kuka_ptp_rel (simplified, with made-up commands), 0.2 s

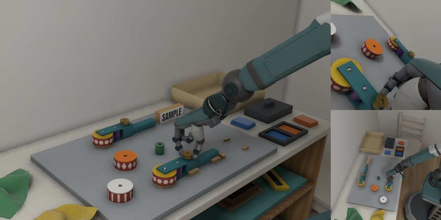R joints -25 -2 133 13 0, 446 193 894, 0 0 -100, 91 42 0, 10, tips 9 29 124, 18 63 125, 6 45 69. Torso joints 480. Camera -310 691 1400, 80 -45 -40, -47 -88 4

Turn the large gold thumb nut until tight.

GRIP(0.0)
SET_thumb({thumb_x 0.0, thumb_y -7.0, thumb_z 1.6})
SET_index({index_x -1.8, index_y 7.0, index_z 1.7})
